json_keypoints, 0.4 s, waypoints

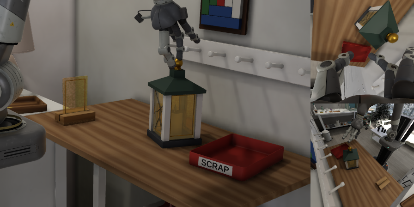R 608 -82 311, 30 -5 -95, 87 42 25, 42, tips 0 -37 175, 30 122 160, 0 29 177, -30 122 160. Camera -472 -1190 561, 65 72 -25, 75 -66 4
{"arm": {"points": [572.5, -76.4, 425.2, 580.9, -95.4, 303.0, 635.5, -69.5, 318.7], "thumb": [0.0, -37.1, 175.3], "index": [30.3, 121.9, 159.5], "middle": [0.0, 28.6, 176.8], "ring": [-30.3, 121.9, 159.5]}}

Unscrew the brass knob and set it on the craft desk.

{"arm": {"points": [694.3, -6.6, 452.0, 660.0, -10.9, 332.0, 728.5, -1.4, 332.0], "thumb": [0.0, -37.4, 175.9], "index": [30.3, 125.3, 156.3], "middle": [0.0, 35.2, 177.8], "ring": [-30.3, 125.3, 156.3]}}
